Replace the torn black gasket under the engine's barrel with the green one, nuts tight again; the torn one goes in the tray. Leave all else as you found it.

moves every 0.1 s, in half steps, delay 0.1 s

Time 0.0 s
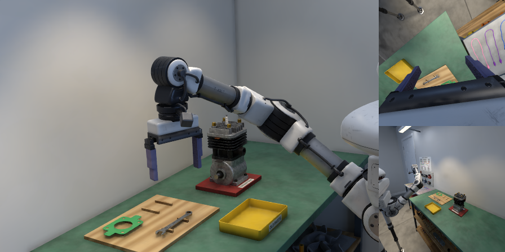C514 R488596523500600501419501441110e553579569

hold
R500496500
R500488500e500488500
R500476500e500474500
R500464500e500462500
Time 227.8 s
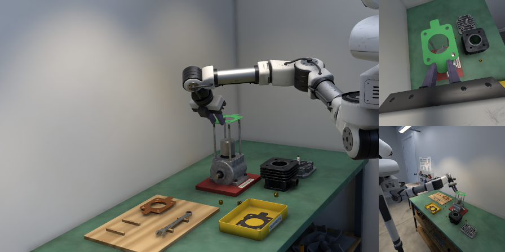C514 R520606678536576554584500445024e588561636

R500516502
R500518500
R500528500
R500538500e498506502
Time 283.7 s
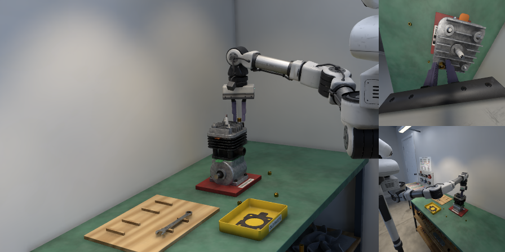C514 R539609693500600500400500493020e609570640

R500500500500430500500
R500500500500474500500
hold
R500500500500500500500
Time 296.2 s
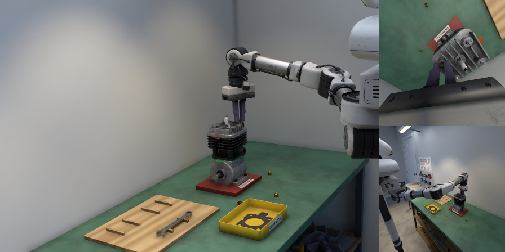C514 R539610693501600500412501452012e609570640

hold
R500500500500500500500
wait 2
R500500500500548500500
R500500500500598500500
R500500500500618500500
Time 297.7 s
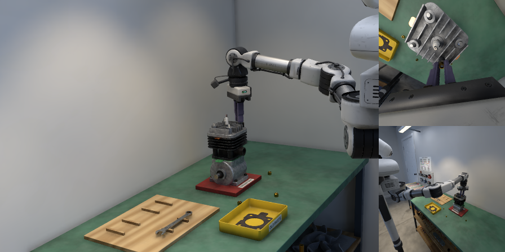C514 R539610693501600500491500600012e609567639

R500500500500620502500
R500500500500620502500
R500500500500620500500
R500502500498620500500
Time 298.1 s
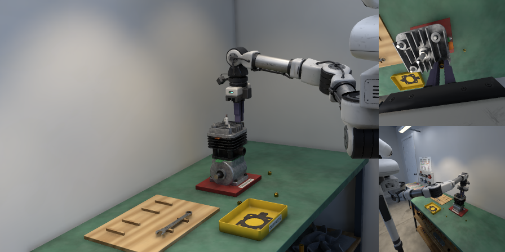C514 R539610693500600500570499571012e610566639

R500502500498620500500
R500502500500620500500
R500502500500618500500
R500502500500618500500
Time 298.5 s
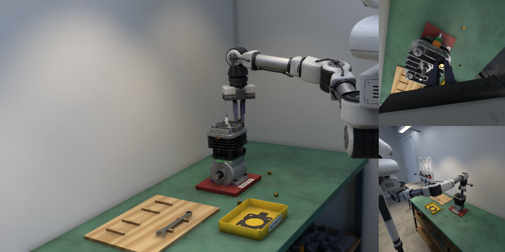C514 R539610693500600500600500492012e609564639

R500502500500620500500
R500502500498620500500
R500502500498620500500
R500502500500620500500
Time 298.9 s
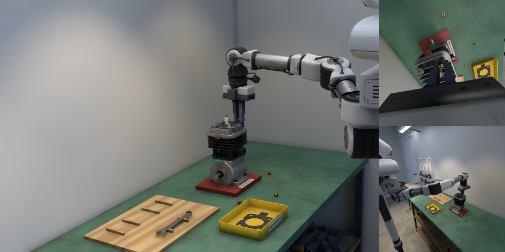C514 R539610693501600500558500419012e609561638

R500502500500612500510
R500502500500570500508
R500502500500526500500
hold
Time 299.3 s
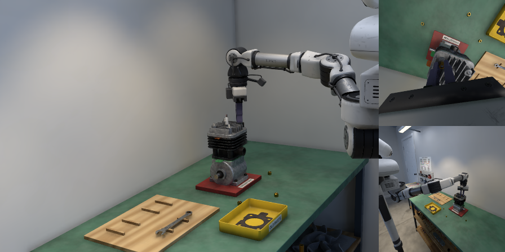C514 R539610693501600500498500400022e609559637

R500498500500492500500
R500498500500452500500
R500500500500408500500
R500500500500386500500
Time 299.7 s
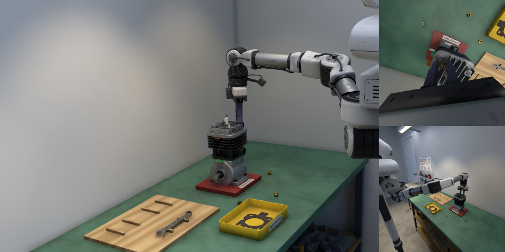C514 R539610693501600500521500402020e609560638

R500500500500380500500
R500500500500380500500
R500500500500380500500
R500500500502380500500
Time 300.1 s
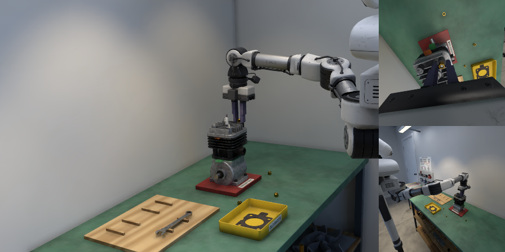C514 R539610693501600500588499452020e609563638

R500500500502380500500
R500500500500382500500
R500500500500382500500
R500500500500380500500
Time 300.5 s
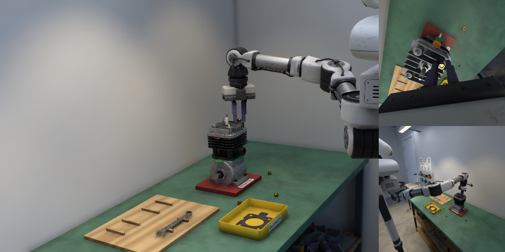C514 R539610693501600500593499536020e609565639

R500500500500380500500
R500500500500380500500
R500500500500380500500
R500500500500380500500
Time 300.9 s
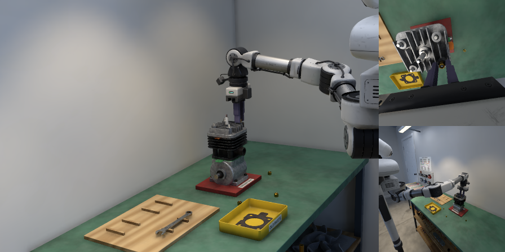C514 R539610693501600500532500595020e609567639

R500500500500380500500
R500500500502382500500
R500500500502382500500
R500500500500380500500
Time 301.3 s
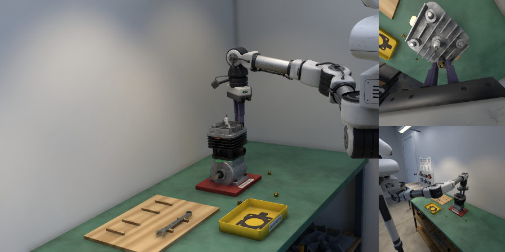C514 R539610693501600501448500585020e610568640

R500500500500380500500
R500500500500380500500
R500500500500380498500
R500500500500380498500
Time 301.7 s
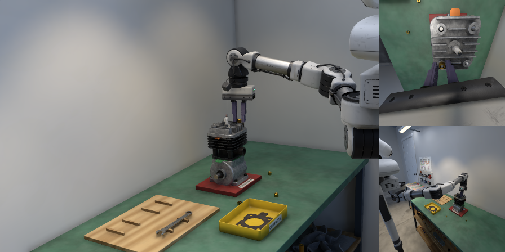C514 R539610693500600500401500515020e609570640

R500500500500388500480
R500500500500430500500
R500500500500474500500
hold
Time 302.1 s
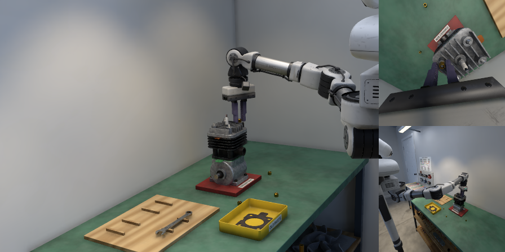C514 R539610693501600500412501453020e609570640

hold
hold
R500500500500508500500
R500500500500546500500
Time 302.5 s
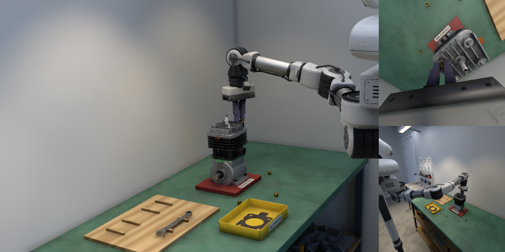C514 R539610693501600500412501453012e609570640

R500500500500588500500
R500500500500608500500
R500500502500612500500
R500500502500614500500
